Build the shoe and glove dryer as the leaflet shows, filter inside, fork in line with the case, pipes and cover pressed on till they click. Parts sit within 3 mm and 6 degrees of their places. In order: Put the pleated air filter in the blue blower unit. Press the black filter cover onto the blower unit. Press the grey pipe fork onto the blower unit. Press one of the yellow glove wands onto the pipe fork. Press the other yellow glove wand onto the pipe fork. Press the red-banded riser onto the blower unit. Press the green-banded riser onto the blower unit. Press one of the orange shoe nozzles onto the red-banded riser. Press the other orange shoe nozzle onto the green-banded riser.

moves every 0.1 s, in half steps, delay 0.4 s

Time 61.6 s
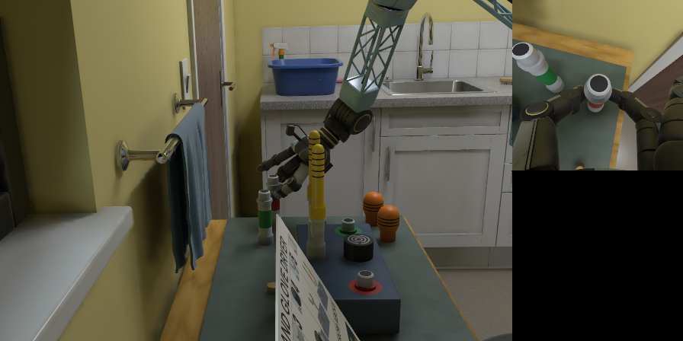C518 R511622585428568487482500598025t500474675i530617664m500522678r470620661e592475543

R556456416500524509500r500492505e570442446
R557458412498524508500r500492505e574438468
R559462409499522506500e576440478
R557462401501518503500e576444482
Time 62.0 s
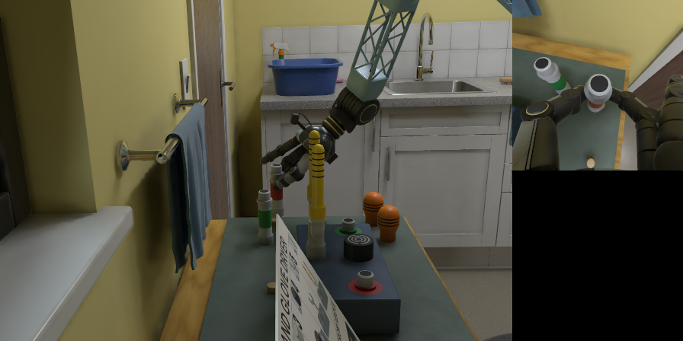C518 R514612581426566492489500599025t500474675i530610669m500522678r470610668e600467538

R555462400501514503500e572450485
R549462402501510503500e570456481
R545466402502506501500e568466467
R541468400500504500500e567472464
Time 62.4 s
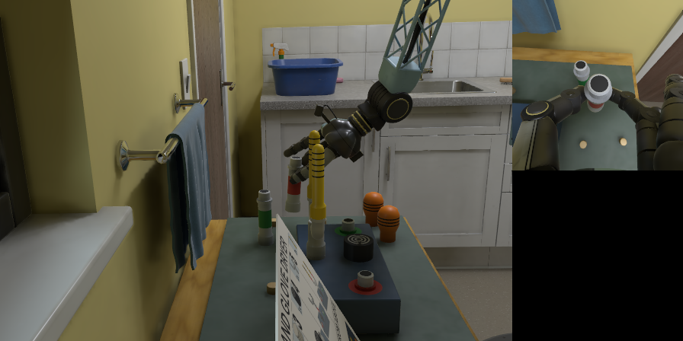C518 R525604564422562504505500600025t500474675i530608670m500522678r470601674e615455530

R541470397
R537472395499498497500
R532476391500492496500
R529478389500490496500
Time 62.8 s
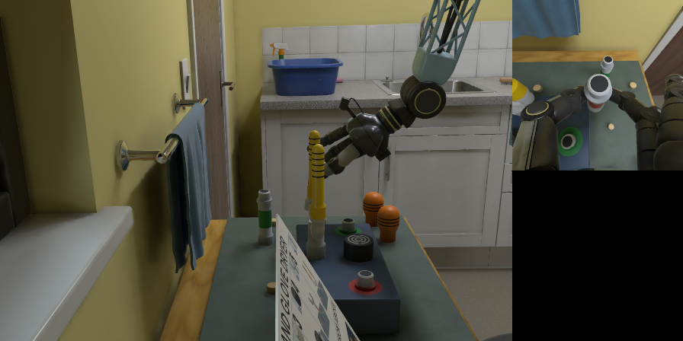C518 R536596544421561511513500599025t500474675i530608670m500522678r470599675e629446525

R524484389500488496500
R521488387500486496500
R515492386498484495500e531500469
R512498387498482495500
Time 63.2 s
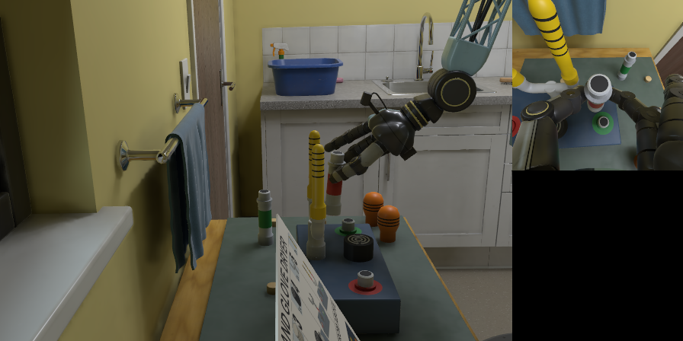C518 R544591523422562510512500599025t500474675i530608670m500522678r470599675e642441518

R507504389500482496500
R503510396500482496500
R501512409500484496500
R500514424499488497500
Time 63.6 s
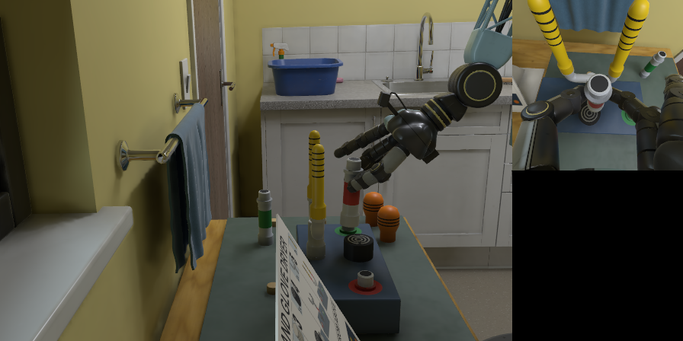C518 R548588500424565503503500600025t500474675i530608670m500522678r470599675e650440512

R498516441499492497500
R497516456498494499500
R497512474
R500510487500498500500
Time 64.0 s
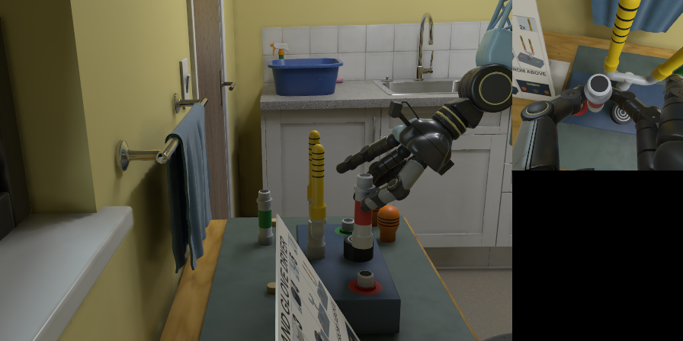C518 R549590479426567494491499600025t500474675i530608670m500522678r470599675e652442505

hold
R501500498500498500500
hold
hold
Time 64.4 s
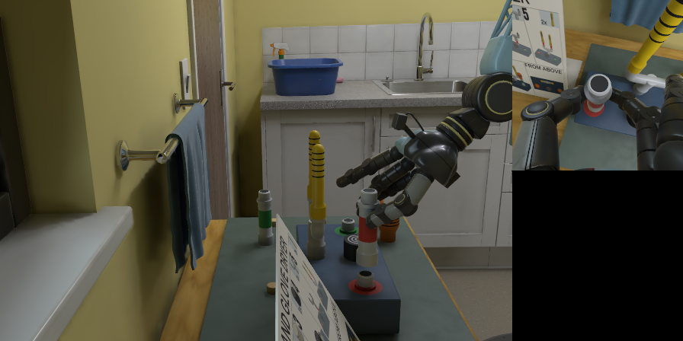C518 R549593469427568491487500599025t500474675i530608670m500522678r470599675e651445500

R496510500503500499500
R494518499
R494522499503500499500
R498520499
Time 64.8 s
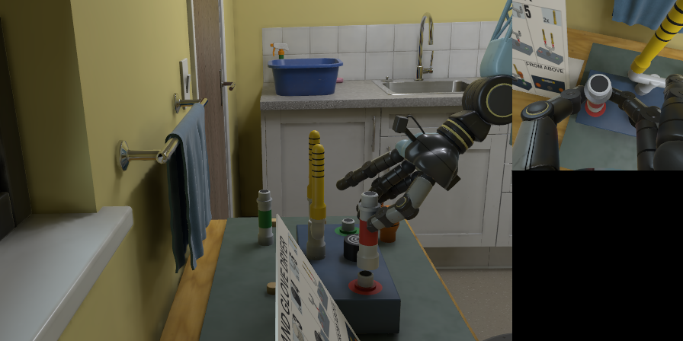C518 R549594468427568490486500599025t500474675i530608670m500522678r470599675e650446500

R499518502
R500516500
hold
R500504500
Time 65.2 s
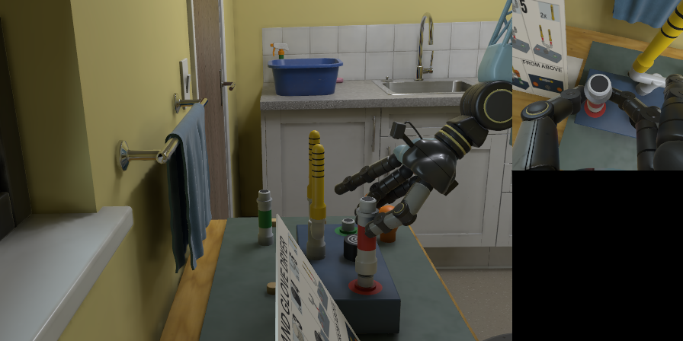C518 R548597468428568491486498599025t500474675i530608670m500522678r470599675e648448498

R500500500
hold
hold
R502508501
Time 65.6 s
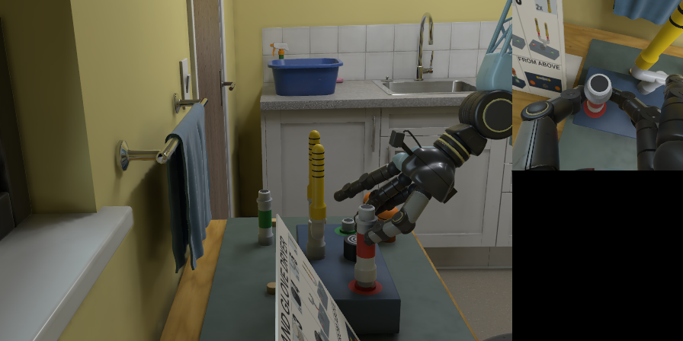C518 R548600468428568491486498599025t500475675i530608670m500522678r470599675e646450496

R500518500
R500526500e488516483
R500524500
R502524501
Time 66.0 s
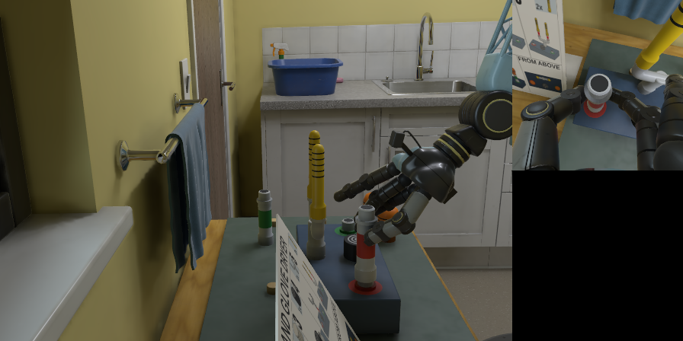C518 R548600468428568491486498599025t500475675i530608670m500522678r470599675e646450496

R501528503
R499528502
hold
hold
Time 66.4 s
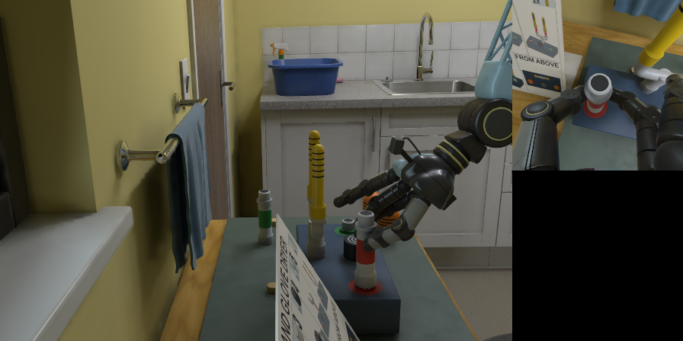C518 R547603468427568491486498599024t500475675i530608670m500523677r470599675e644452494

R499510502
R499496502
R499494502
hold
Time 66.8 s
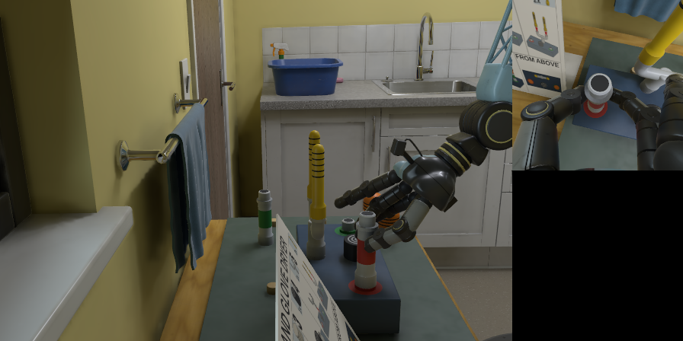C518 R548603468427567491486499599024t500475675i530608670m500523677r470599675e644452494

hold
R499502502t500522491m500466484
R499506502t500508498m500488496
R499508502t500499500m500500501
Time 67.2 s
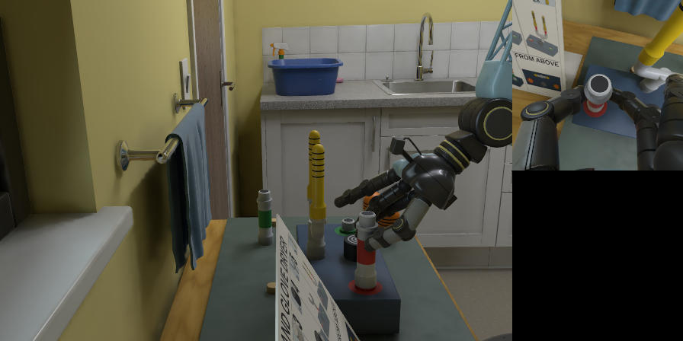C518 R548603468428568491486498599024t500475675i530608670m500522677r470599675e645452495

Rm500501500
Rt500499500
hold
R500502500t500498500m500502500
Rt500493500i500505496m500508500r500508495
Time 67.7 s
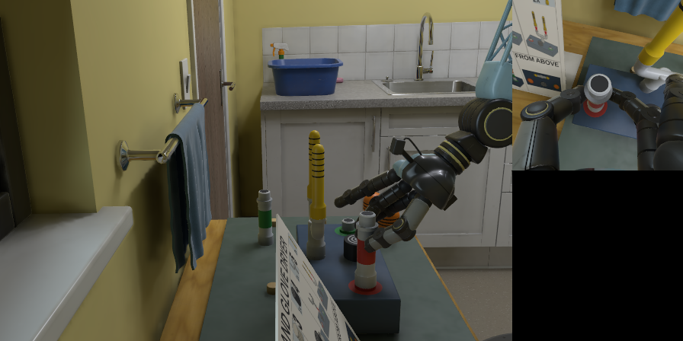C518 R548603468427568491486498599026t500474675i530608670m500523678r470599675e644452495

R500500500t500496500i500509493m500504500r500514491
R506494501t500495500i500510492m500504500r500515490
R514488503t500494500i500511492m500505500r500515489
R527474509t500492500i500508493m500508500r500512491
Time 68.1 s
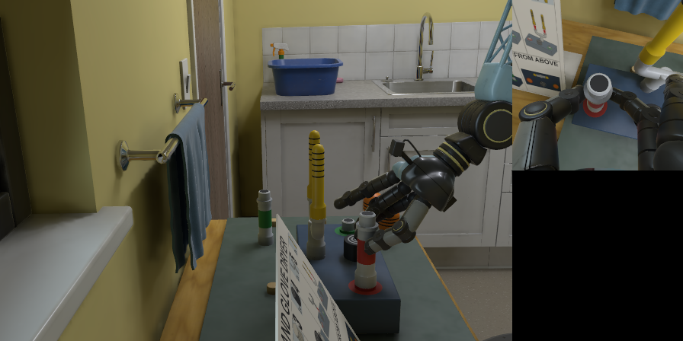C518 R548604468428568491486498599030t500472675i530608670m500525678r470599675e644452494

R540462518501500498500t500490500i500506495m500510500r500509493
R547458544501498494500t500493500r500505496
R545462572502496487500i500502498r500503498
R527476597502498483500i500501499
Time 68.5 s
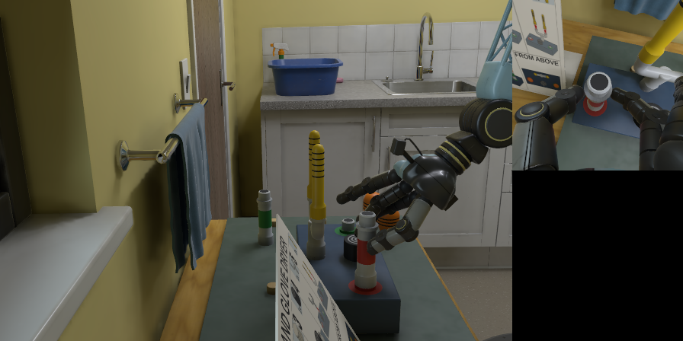C518 R549603468428568491486498599042t500466675i530618663m500531678r470615665e645451495

R512492609501498480500
R499508614504500479500e483478570
R487518614504502479500r500502498e479490550
R479524608503506481500e471500535
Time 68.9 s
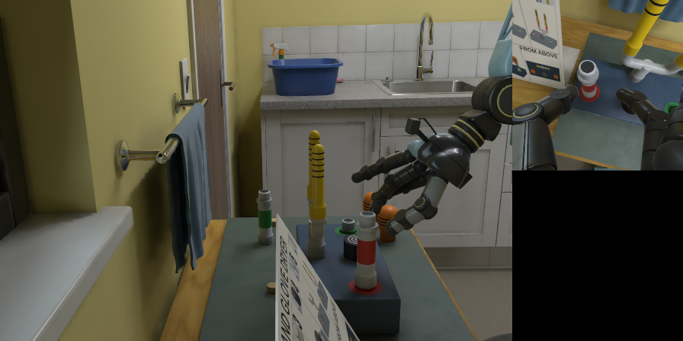C518 R556596474429570491485498599059t500458675i530624658m500540678r470623658e652442505

R472528605502508483500e458508530
R462532602502512487500e447512529
R458534597500514491500e438518534
R451536589500516496500e434524529
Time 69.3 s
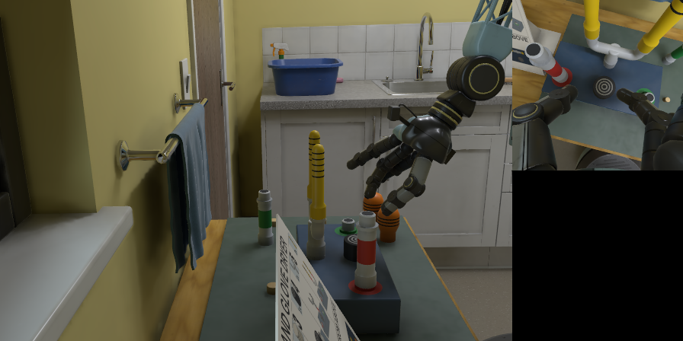C518 R559595495439579491484498599061t500457675i530624657m500541678r470623659e650437519

R441536587500518500500
R435534581500520504500
R427530578501522512500
R421524572501522516500
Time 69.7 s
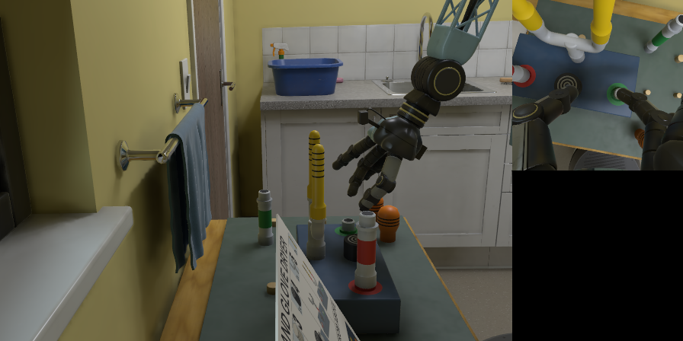C518 R552602518447585496491499600061t500457675i530624657m500541678r470623659e639440526

R418520569503522521500
R420514565504518524500
R427510560504514524500e451544486
R440506548503510521500e459538493
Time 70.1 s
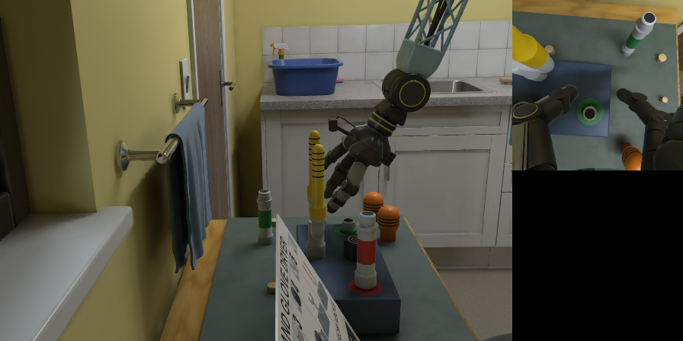C518 R539609535445584503505499600061t500457675i530624657m500541678r470623659e626446530

R450504537504506518500
R465502525503504513500
R477502515502502510500
R487502507
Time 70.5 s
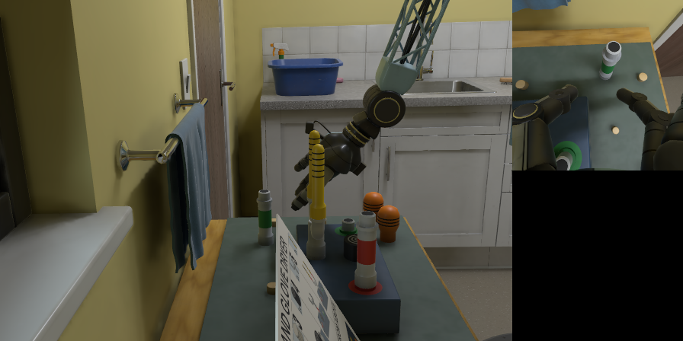C518 R523612549435575512517500599061t500457675i530624657m500541678r470623659e614455529

hold
R500500500500500500500
hold
hold
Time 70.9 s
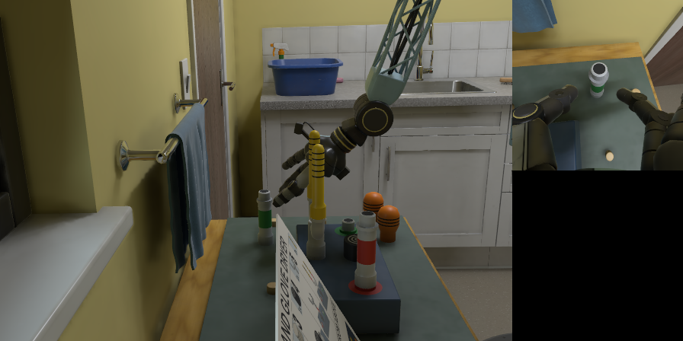C518 R515613555429569515520500598061t500457675i530624657m500541678r470623659e609460529

R490512502t500502500m500498500r500502498
R480522504t500504500m500495500
R470530507
R467528508t500504500m500495500
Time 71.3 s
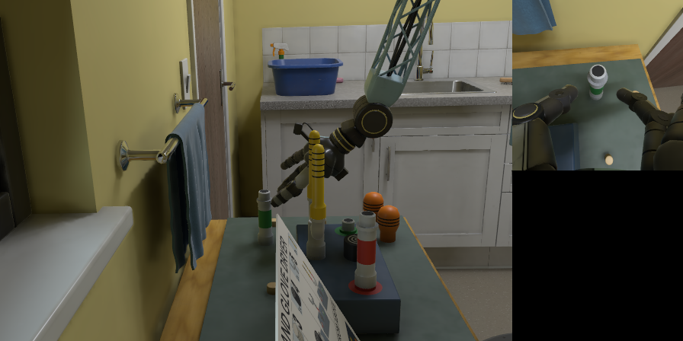C518 R514613555428568515520500598061t500457675i530624657m500541678r470623659e608460529

R473528509t500504500m500495500
R477522506t500504500m500495500
R485516504t500504500m500495500
R490508502t500504500m500495500
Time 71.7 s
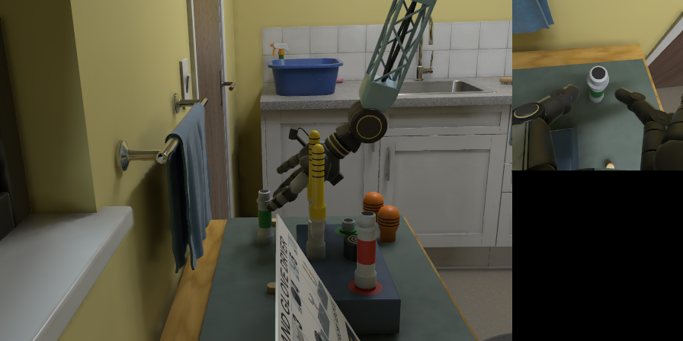C518 R510617556428568515520500598055t500459675i530624657m500537678r470622659e605464530

R496504500500498500500t500504500m500495500
Rt500504500m500495500
R500500500t500504500m500495500
Rt500504500m500495500
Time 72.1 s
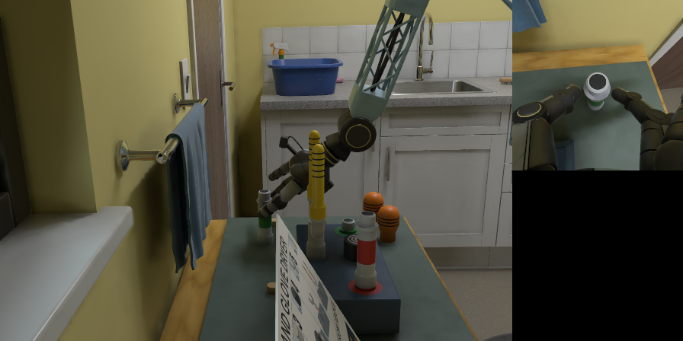C518 R506621557428568515520500598045t500463676i530624657m500532678r470622659e600469531

Rt500504500m500495500
Rt500504500m500495500
Rt500504500m500499500
R500496500t500509497i500497503m500484494r500501499
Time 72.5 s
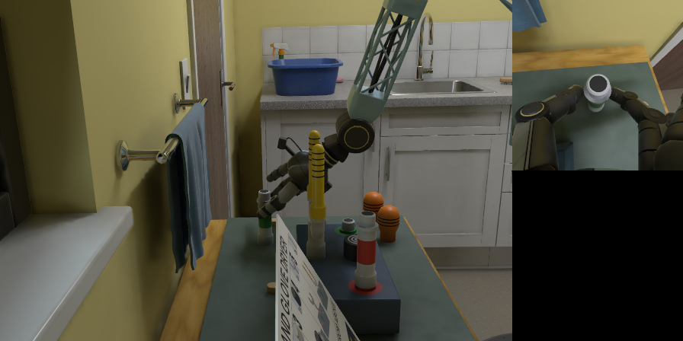C518 R505622557428568514519500598035t500468675i530624657m500526678r470622659e599469531

R500488500t500520493i500493506m500468485r500498502
R504472502499502502500t500528488i500493506m500456476r500494505
R509456500500502504500i500492506r500492506
R528446498504504511500t500529488i500492506r500492506e538466474
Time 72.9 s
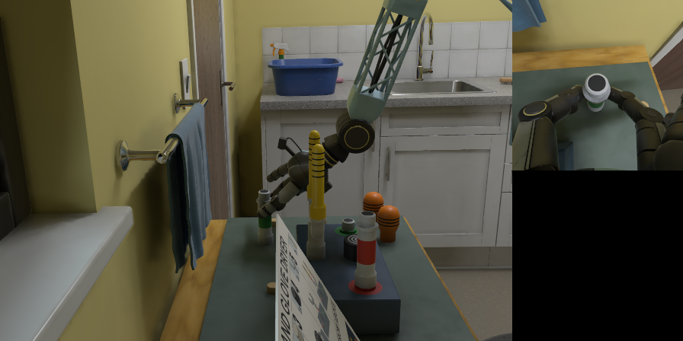C518 R505622557428568514520500598029t500471676i530624657m500523679r470622659e599469531

R555444497505510521500i500492506r500494504e544472448
R581446487506516528500i500492505m500457476r500498501e547474443
R594448473508522529500i500492505e549478442
R594452460509526522500i500492505r500502498e557478430
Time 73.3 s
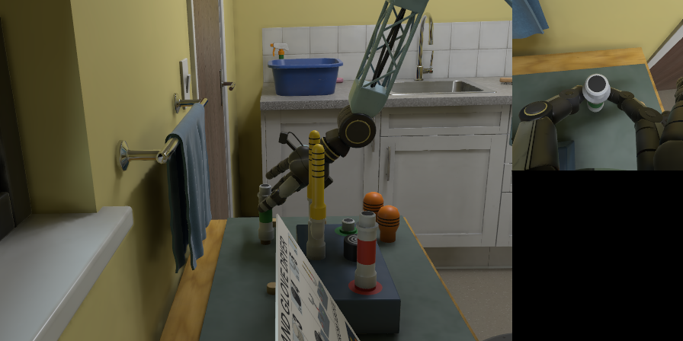C518 R506617557428567515520500598025t500473675i530617663m500521677r470615665e602466532

R589458444507528513500i500492505
R575460430503526504500
R565466425497524492500
R556470425493520483500
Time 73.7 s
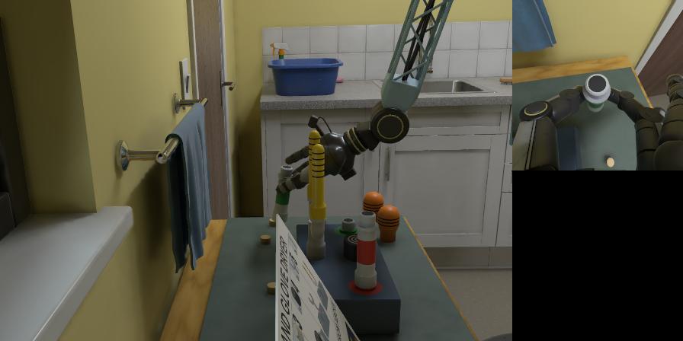C518 R517607556420556522527501596024t500473675i530608669m500521677r470605672e612459523

R554474433489514477500
R553476444488510476500
R550482463488506480500
R543490477492502485500
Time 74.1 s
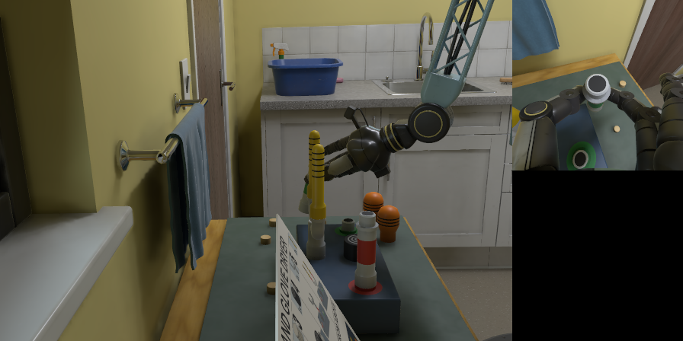C518 R535598543423551538545500589024t500473675i530600674m500521677r470602674e627453510

R531498491496500491500
R517502497
R507504499
R503504499
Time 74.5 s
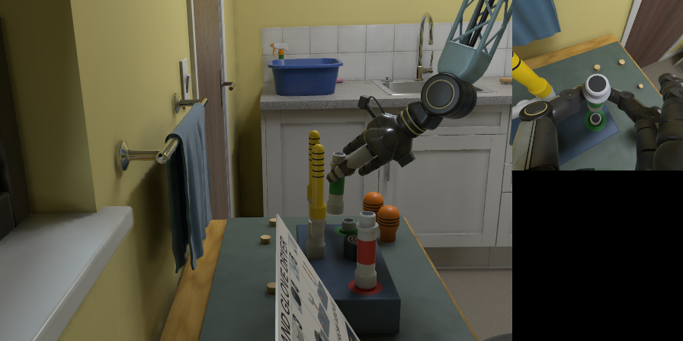C518 R546593532434564539551500586024t500473675i530599675m500521677r470602674e641444512

hold
hold
hold
R498508499499500497500
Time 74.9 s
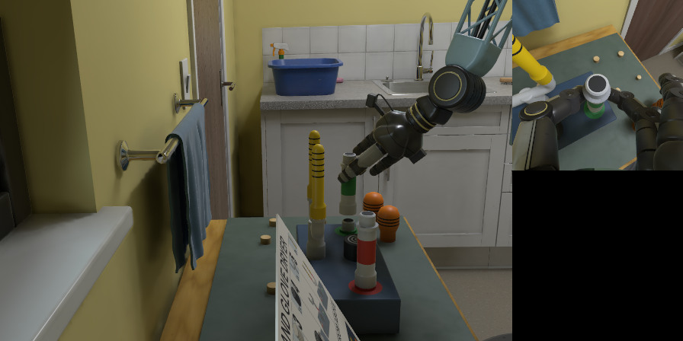C518 R551593530437568538551500586024t500473675i530599675m500521677r470602674e644442513

R499516497
R499522497
R499520497
R500516500
R500514500
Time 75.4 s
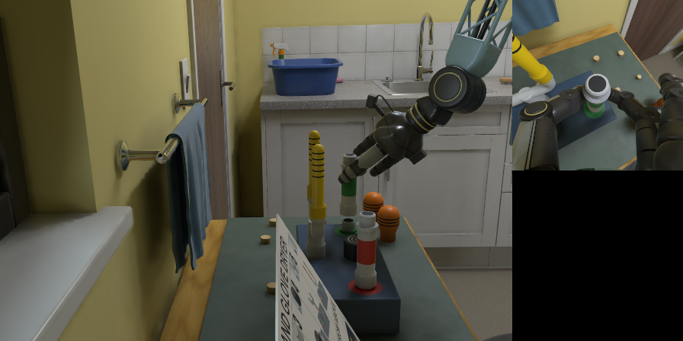C518 R551594530437568538551500586024t500473675i530599675m500521677r470602674e643442513

R502510501
hold
R500500500
hold
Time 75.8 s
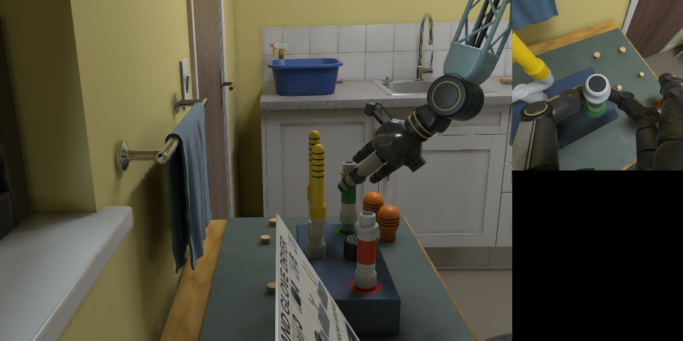C518 R551598530438569538551500586024t500473675i530599675m500521677r470602674e640445511

hold
R500508500
R500518500
R500524500
R500524500500498500500
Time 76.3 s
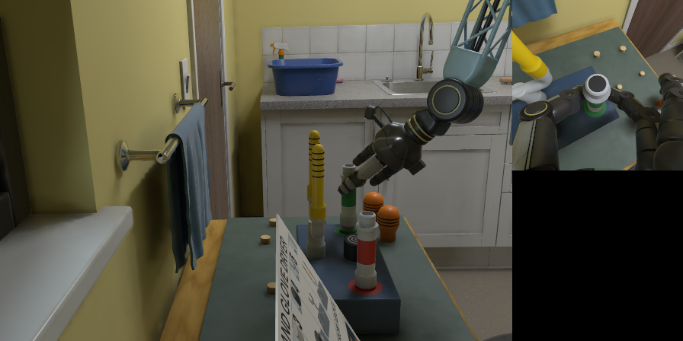C518 R551600530438569538551500586024t500473675i530599675m500521677r470602674e639446510

R502522501
R502528501
R500526500
hold
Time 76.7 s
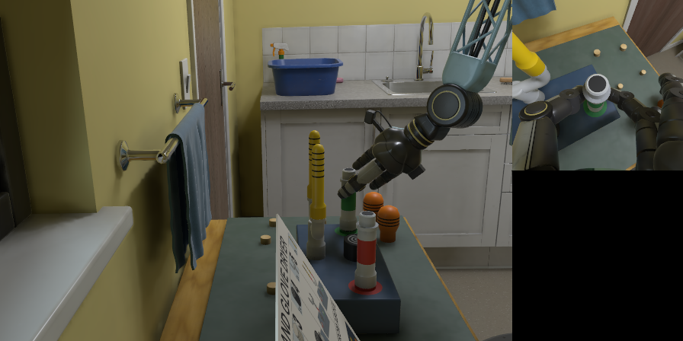C518 R551602530438569538551500586024t500473675i530599675m500521677r470602674e637448508

hold
R500508500
R500494500
R499492502
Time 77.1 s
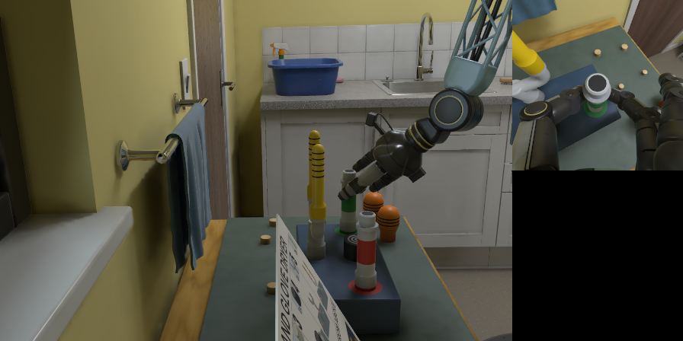C518 R551603530436568537551501586024t500473674i530599675m500521677r470602674e636448508

Re506496496
R500494500
hold
hold
R500500500t500515495m500477491r500503498
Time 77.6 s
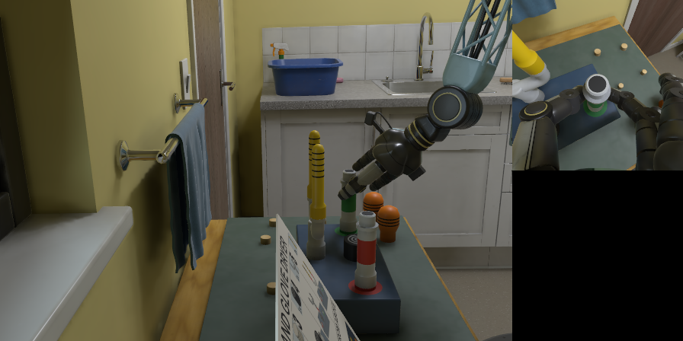C518 R551603530437569537551500586024t500473675i530599675m500521677r470602674e637448509

R500506500t500501500m500499500r500501500
R500506500t500499500m500501500
hold
Rt500499500
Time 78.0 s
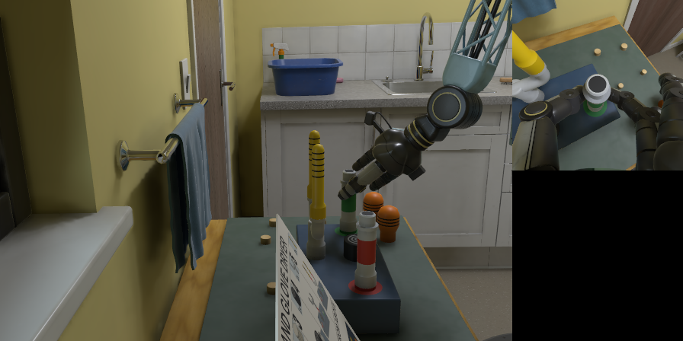C518 R551603530438569537551500586025t500473675i530599675m500521677r470602674e637448508

Rt500499500i500502499m500500499
Rt500495500i500506497m500506500r500505497
Rt500489500i500514491m500512500r500513491
Rt500495501i500517488m500506501r500515489
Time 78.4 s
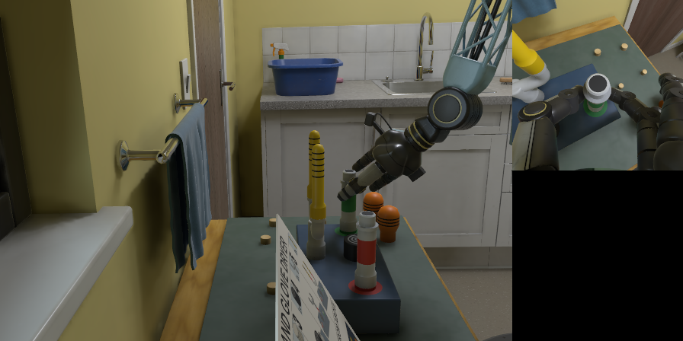C518 R551603530437568537551500586029t500471675i530599675m500523678r470602674e637448507

R505496498t500496500i500516488m500504500r500513490
R512490495t500496500i500512491m500504500r500511491
R527488491497504496500t500492500i500507494m500507500r500508494
R542494492494506490500t500490500i500504497m500510500
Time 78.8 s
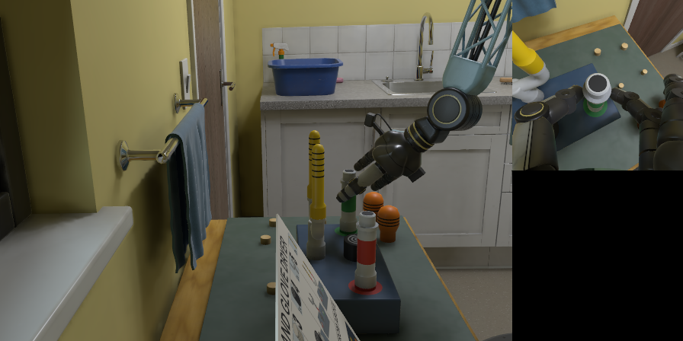C518 R551603530437569537551500586043t500465675i530608670m500531678r470610669e637448507

R550508498488512483500t500488500i500501499m500511500r500502498
R551522505485516477500t500488500i500504496m500512500
R547528513482520473500t500490500m500510500r500502498
R544524520482520473500t500494500r500504496
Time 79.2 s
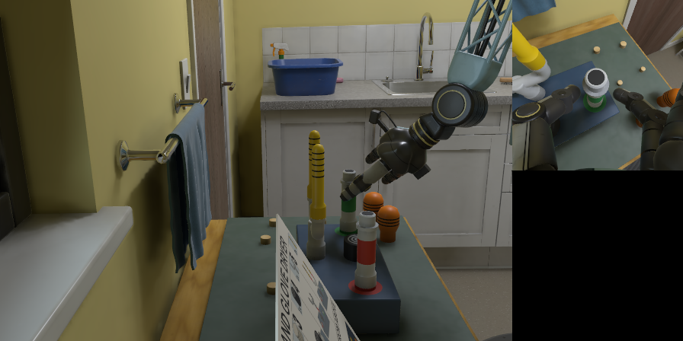C518 R554602529439570537552500585054t500459676i530622659m500536678r470624658e639447508

R541518530479522474500t500498500i500503497
R538516539479524476500i500503497e483486565
R533514546479524478500t500501500r500503497e480488566
R529514548482522482500e477492569
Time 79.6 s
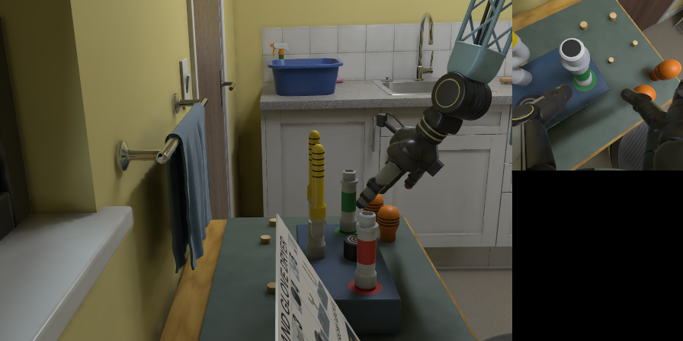C518 R565606530455582535561500579079t500447676i530622660m500549678r470621660e641443513

R528516552484522483500i500503497
R528522561485522486500
R527524563486522488500r500503497
R523526556488520492500i500503497
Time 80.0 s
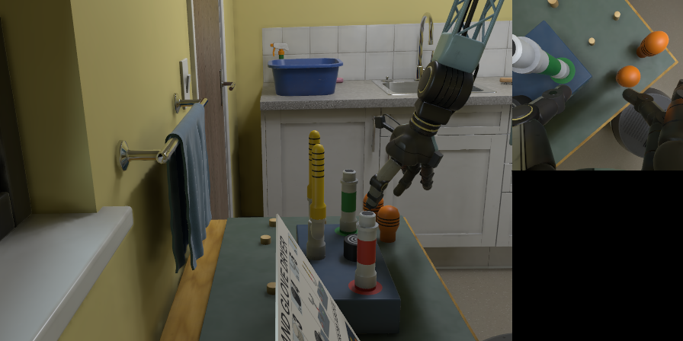C518 R572609536470591530572500570081t500446676i530621660m500551678r470622660e639440523

R516524544490516493500
R510520530i500503497r500503497
R505514516497504496500i500503497
Ri500506494r500503497
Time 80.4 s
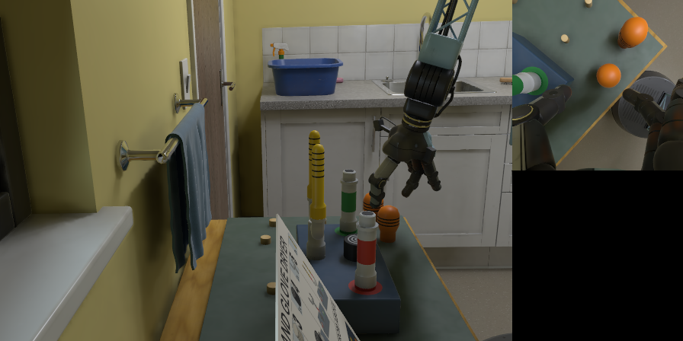C518 R578614548484596523583500556081t500446676i530620661m500551678r470620661e634440536

Rr500503497
R499500502r500503497
Rr500503497
Rt500501500m500499500r500508493
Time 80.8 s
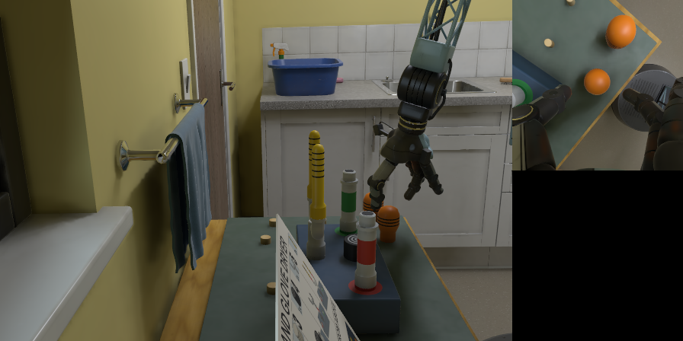C518 R580617553488597521586499552081t500446676i530617663m500551678r470619662e629441542

R499510502t500504500m500496500
R499526502t500505500m500495500r500508493
R498542504t500505500m500495500
R496548507t500505500m500495500
R496544507501500503500t500505500m500495500
